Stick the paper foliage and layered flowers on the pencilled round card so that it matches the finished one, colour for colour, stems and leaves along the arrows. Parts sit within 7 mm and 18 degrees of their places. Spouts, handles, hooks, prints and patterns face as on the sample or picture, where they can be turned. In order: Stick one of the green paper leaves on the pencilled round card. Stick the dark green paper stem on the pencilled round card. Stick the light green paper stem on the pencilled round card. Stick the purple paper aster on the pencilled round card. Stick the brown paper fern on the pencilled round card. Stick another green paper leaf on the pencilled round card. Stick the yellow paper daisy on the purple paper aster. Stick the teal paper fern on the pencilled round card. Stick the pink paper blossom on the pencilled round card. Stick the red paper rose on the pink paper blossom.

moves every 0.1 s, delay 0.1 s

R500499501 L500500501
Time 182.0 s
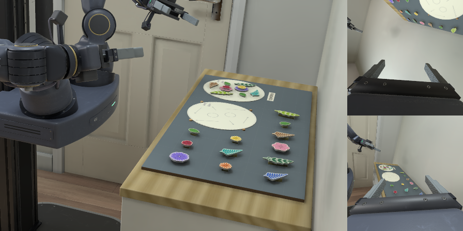C523 R479588527572507569566462435110e368596521 L514595660554507416577536552110e429533707

B501495500
B503482500
B505465500
B507453500
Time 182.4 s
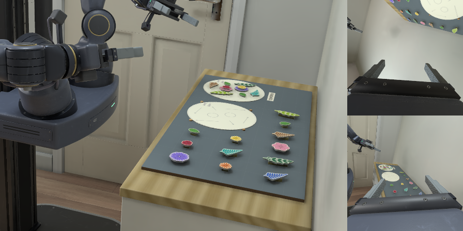C523 R479588522572507569566462435110e367595514 L513595654554507416577536552110e429533700

B507450500
B507456500
B505470500
hold
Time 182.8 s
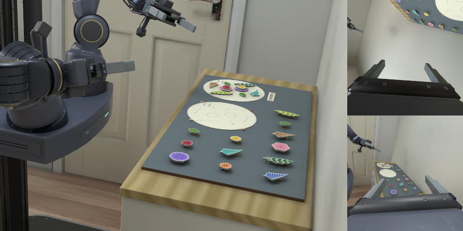C523 R476589502572507569566463435110e365595496 L511595634554507416577536552110e427533682

hold
hold
hold
hold
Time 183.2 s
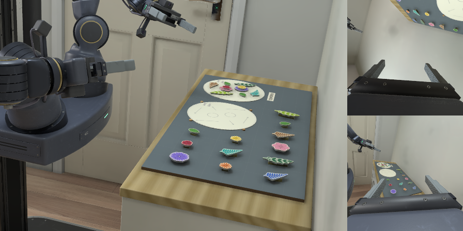C523 R476588502572507569566462435110e365595496 L511595635554507416577536552110e427533682

hold
hold
hold
hold
L499503499502502500500
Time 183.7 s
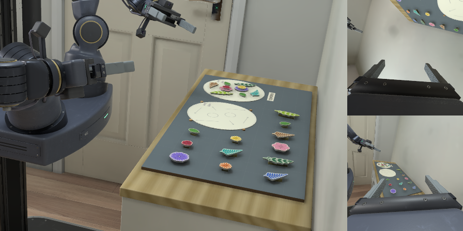C523 R476588502572507569566462435110e365595496 L511595635554507416577536552110e426533682

L497507495505505500500
L494512492508508500500
L491517490511512499500
L489522489514515498500
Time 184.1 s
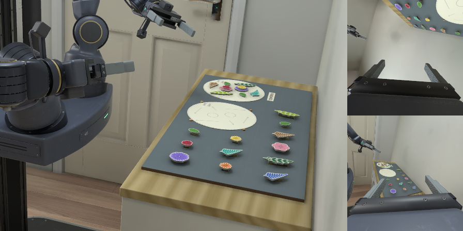C523 R476588502572507569566462435110e365595496 L508600631542518411584529546110e429533683

L487527488516518497500e517500509
L485531489519521496500e519501509
L484535493522524495500e522501507
L486538497525526493500e525500504
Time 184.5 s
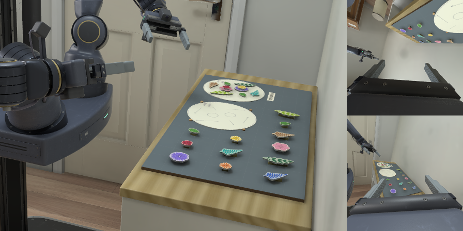C523 R476588502572507569566462435110e365596496 L502614627516542411596513524110e437533686

L488539502526527490500
L492539507526529488500
L498538511526531486500
L505536514527533484500
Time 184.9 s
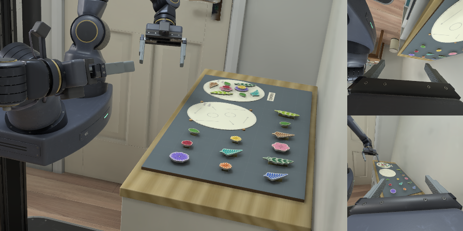C523 R476588502572507569566462435110e365595496 L500630629492572431598494483110e449533686

L513533516527534481500
L521527516525533480500e527501488
L528522514523534479500e526500484
L535517509522534478500
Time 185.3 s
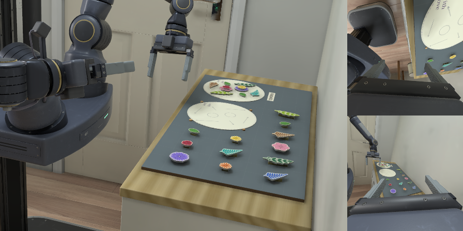C523 R476588502572507569566462435110e364596496 L509640635490593465574483435110e461534682

L539511504520532478500
L541505497518532478500
L541501492516531479500
L539497487513528480500
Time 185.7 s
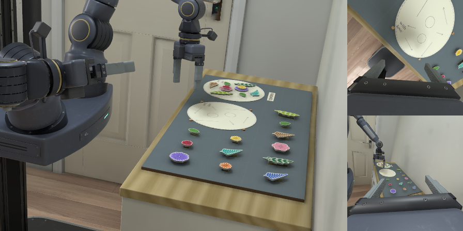C523 R476588502572507569566462435110e364595496 L524642634506599488539486409110e470535674

L536495484511526482500
L531493482510523484500
L526493482508519486500
L520493483506515488500
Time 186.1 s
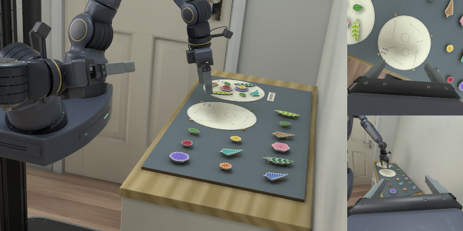C523 R476588502572507569566462435110e365595496 L539640625528596497502496400110e474535667

L514494487504511492500
L509496491503508495500
L504498497
L500499500500501499500
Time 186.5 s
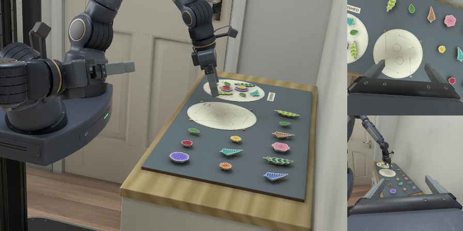C523 R476588502572507569566462435110e365595496 L542639622534594498492500400110e475535664

hold
hold
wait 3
L499499503
hold
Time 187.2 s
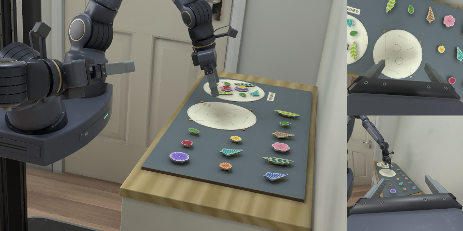C523 R476588502572507569566462435110e365596496 L542638622534594497492500400110e475535664

hold
hold
L501500501500499500460
L505501500500498500460
L515504499500497499460
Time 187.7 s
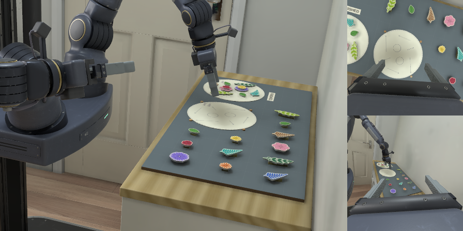C523 R476588502572507569566462435110e365596496 L543639622534594498494500400110e476535664

L526507498500496499500
L537510496500495499460
L545512494500494500460
L548513494500494500462
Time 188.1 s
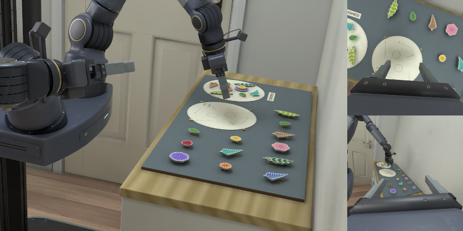C523 R476588502572507569566462435110e364595496 L554642621535594500499500400064e486540657

L549513494500494499500
L550513494499495498500
L549513494499495499500
L549513495500494499500
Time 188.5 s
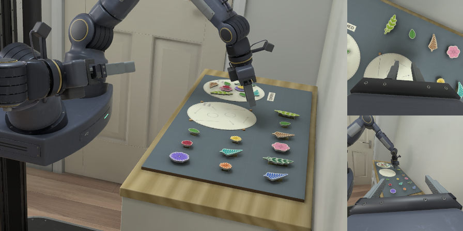C523 R476588502572507569566462435110e364595496 L577648618535594503508500400033e500551649

L544512495500494499500
L538510495500495499500
L528507497500495499500
L516503499
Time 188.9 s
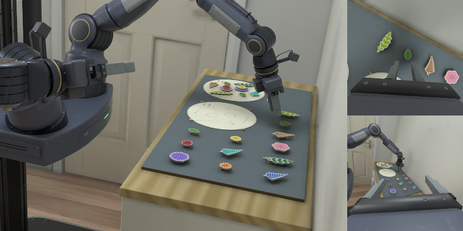C523 R476588502572507569566463435110e364595496 L592653616535594506515500401033e509563644

L507501500500498499500
hold
hold
L500499501
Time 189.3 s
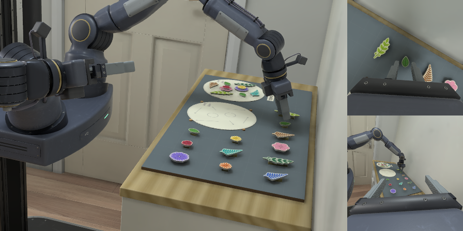C523 R476588502572507569566462435110e364596496 L595653616535593507518501402033e510565643

hold
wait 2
L502506501
L504512501499501500500
L505515501
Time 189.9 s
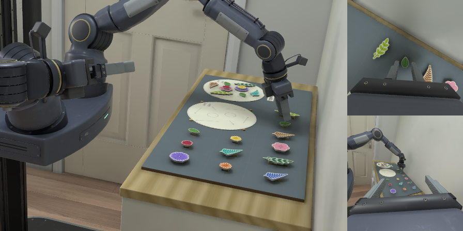C523 R476588502572507569566462435110e364596496 L596656616535593507517500402033e512567642

L504511501
L502508501
L502505501
hold
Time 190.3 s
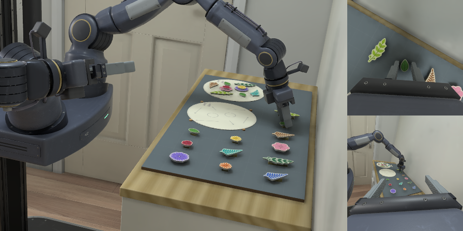C523 R476588502572507569566462435110e364595496 L598660616535593506517500401033e513570642

hold
hold
L499499501500500500489
hold
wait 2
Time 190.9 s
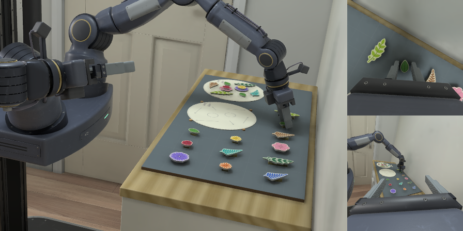C523 R476588502572507569566462435110e364596496 L598660616535593506517500401024e513570642

hold
hold
L499500502
L499500504
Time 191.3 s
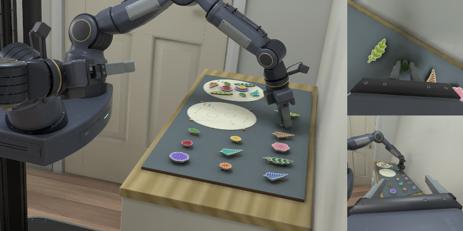C523 R476588502572507569566462435110e364596496 L598660616535593506517500401024e513570642

L498499507
L498498509
L499495508
L499491507
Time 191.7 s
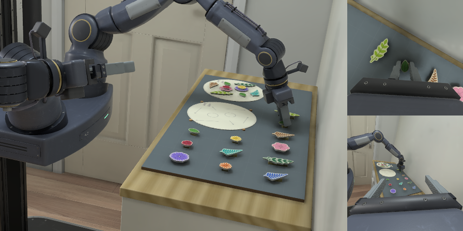C523 R476588502572507569566462435110e364596496 L597659618535593506517500401023e513569643

L499490504e499496507
hold
hold
hold
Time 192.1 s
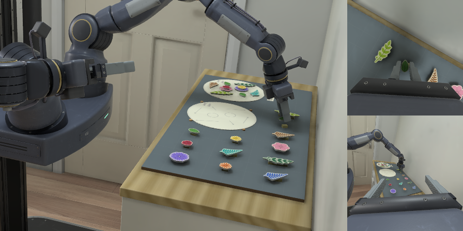C523 R476588502572507569566462435110e364595496 L597657619535593506517500401023e513568645

L499499501
L499496502500499499500
L498491502500496499500
L495487504500491500500
L491487506500485500500
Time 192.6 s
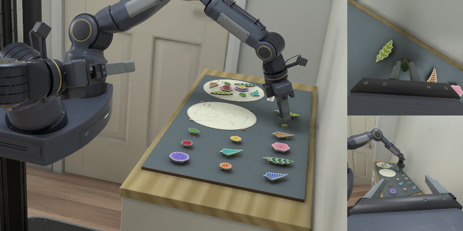C523 R476588502572507569566462435110e364595496 L596654619535593508523500403023e511566644

L485488509500482500500
L481490511500480500500
L478492512500480500500
L477496512500481500500
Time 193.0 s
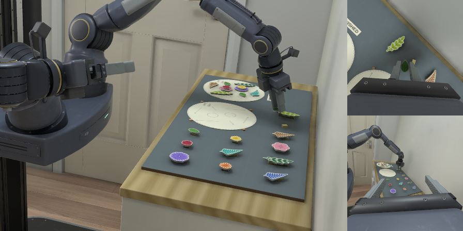C523 R476588502572507569566462435110e364595496 L589650623532593517548500412023e506560641

L477497512500481500500
L476499513500480500500
L476499512500480500500
L477499512500480500500
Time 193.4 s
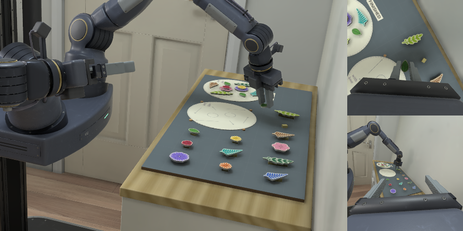C523 R476588502572507569566462435110e364595496 L580650627526593525570499429023e502556639

L477500512500480501500
L477500512500481501500
L476500511500481500500
L476499512500480500500
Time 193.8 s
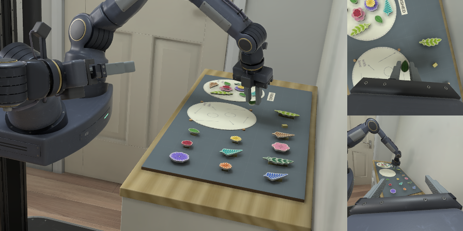C523 R476588502572507569566462435110e364595496 L569650632517593532589500454023e498553637

L476499511499480500500
L477500512500480500500
L476500511500480500500
L476499511500481500500
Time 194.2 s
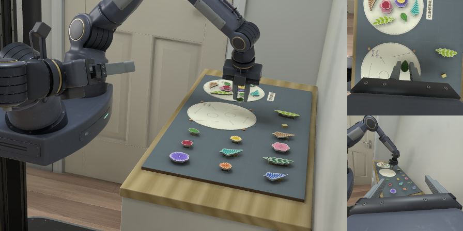C523 R476588502572507569566463435110e364595496 L560650636507593535598499481023e495550636

L476500511500480500500
L476502511500481500500
L477505511500480500500
L477507510500481500500
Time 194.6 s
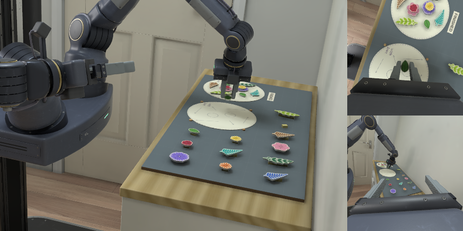C523 R476588502572507569566462435110e364595496 L551651640499593536600499506023e492548635

L480509508500481501500
L484510507499481501500
L489509506499485500500
L493506504500490500500
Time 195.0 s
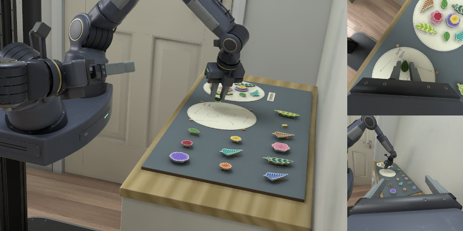C523 R476588502572507569566462435110e364595496 L544655643489593534595500532023e493549635

L497503501
hold
L500501501
hold
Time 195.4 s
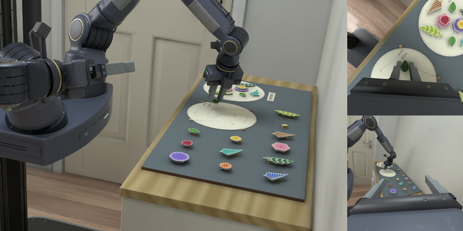C523 R476588502572507569566462435110e364595496 L544656643488593534594500534023e493550634

hold
hold
L499506501
L499512501
L499513501500499500500e507506500
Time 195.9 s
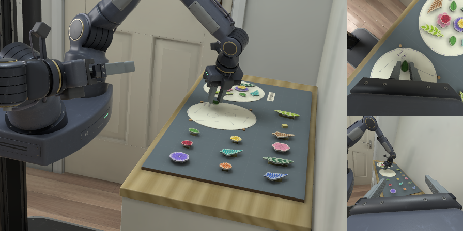C523 R476588502572507569566462435110e364595496 L544658643488593534594500534023e494551634

L500509501
L500506501
L499504500
hold
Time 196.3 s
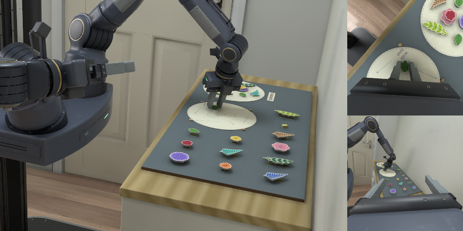C523 R476588502572507569566462435110e364595496 L544661642488593534594500535023e496552634

L499501501499500500504
hold
hold
L499499501
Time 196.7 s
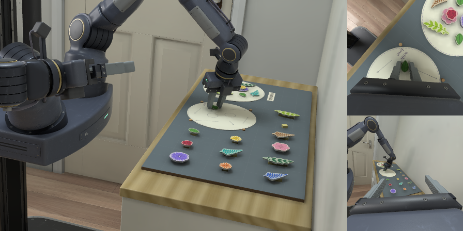C523 R476588502572507569566462435110e364595496 L544661642488593533594500535023e496552634

hold
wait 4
L500498501
L500496501
L500493501
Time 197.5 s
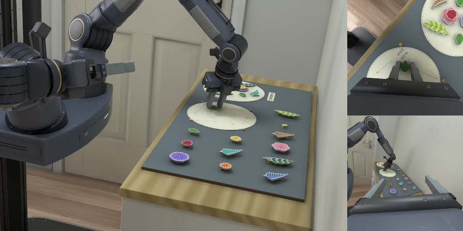C523 R476588502572507569566462435110e364595496 L544660642488593533594500535027e496552634

L499490501500501500510
L500486500500503500500
L501483498500507500500
L504482493500512500500
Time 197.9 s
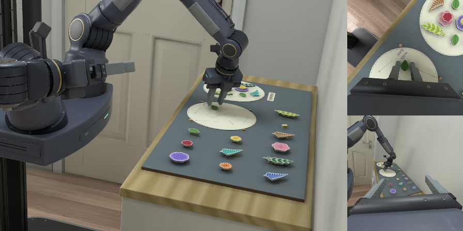C523 R476588502572507569566462435110e364595496 L544656642489593534595500532034e493549635

L506483485500517500500
L510485477500520500500
L512488472500521500500
L512492470501520500500
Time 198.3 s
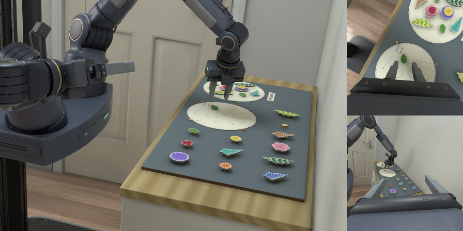C523 R476588502572507569566462435110e364595496 L548650635497593536600500508037e490548634

L512495469500520499500
L512497469500520499500
L512499469500520500500
L512499469500520500500
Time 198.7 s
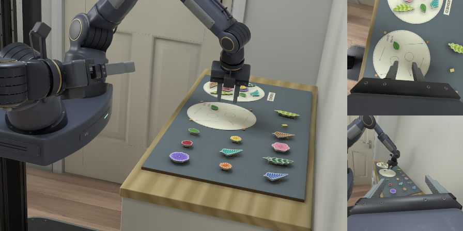C523 R476588502572507569566462435110e364595496 L553648622508593536598500480037e490550629

L512500470500520500500
L512499469500520500500
L512500469500520500500
L512499468499520499500
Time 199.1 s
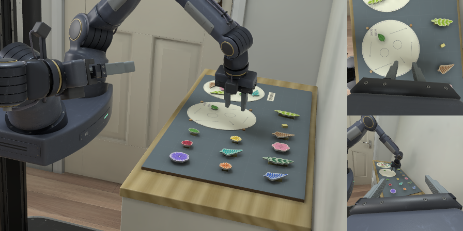C523 R476588502572507569566462435110e364595496 L558648609517593533588500453037e492553625

L512499468500520499500
L512499468500520499500
L512500468500520500500
L512499469500520500500
